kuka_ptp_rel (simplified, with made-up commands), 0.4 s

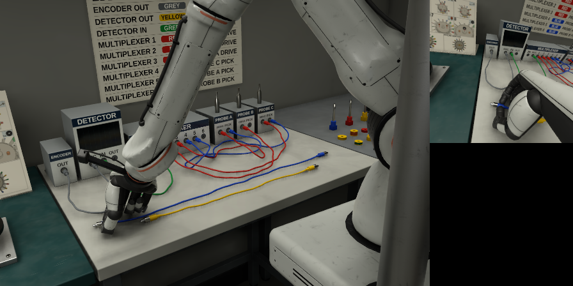R joints -48 30 122 -113 31 167, 523 398 -3, 14 38 -91, 94 -34 0, 0, tips 25 49 154, 26 77 156, 10 62 96, -14 57 86, -30 57 78. Torso joints 542. Base. Camera -313 539 482, 83 -43 -34, -47 -88 -4

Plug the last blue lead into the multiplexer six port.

PTP_REL {A1 0.06, A2 -1.68, A3 0.21, A4 4.11, A5 0.39, A6 -3.44}
GRIP(0.5)
SET_thumb({thumb_x 0.0, thumb_y 2.4, thumb_z -1.4})
SET_index({index_x 0.6, index_y -2.7, index_z -1.2})
SET_middle({middle_x 0.1, middle_y 1.0, middle_z -5.3})
SET_ring({ring_x 0.2, ring_y 0.6, ring_z -3.7})
SET_little({little_x -1.4, little_y 1.9, little_z -4.5})
